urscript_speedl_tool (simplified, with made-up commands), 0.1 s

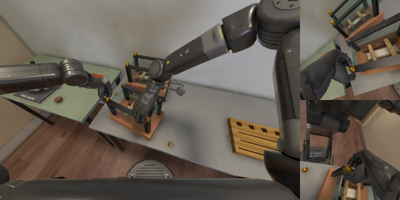R -13 434 236, 0 100 0, -63 0 -77, 31, tips 15 24 125, 21 69 125, 4 69 125, -12 70 122, -28 72 109. L -233 433 358, -4 98 -18, -21 -18 -96, 31, tips 15 -24 124, 21 -70 126, 4 -70 126, -12 -70 122, -28 -72 109. Base. Head 0 51. Camera 654, 0 79 62, 100 0 0

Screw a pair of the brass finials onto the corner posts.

right: speedl(in_tool([0.000, -0.011, 0.004, 0.06, -0.05, -0.45]), a=5)
right: rq_move(173)
right: set_thumb([0.000, 0.000, 0.000])
right: set_index([0.000, 0.000, 0.000])
right: set_middle([0.000, 0.000, 0.000])
right: set_ring([0.000, 0.000, 0.000])
right: set_little([0.000, 0.000, 0.000])
left: speedl(in_tool([0.001, -0.007, 0.002, -0.01, 0.36, -1.95]), a=5)
left: rq_move(172)
left: set_thumb([0.000, 0.000, 0.000])
left: set_index([0.000, 0.000, 0.000])
left: set_middle([0.000, 0.000, 0.000])
left: set_ring([0.000, 0.000, 0.000])
left: set_little([0.000, 0.000, 0.000])
set_base([0.000, 0.000, 0.00])
set_head([0.00, 0.00])
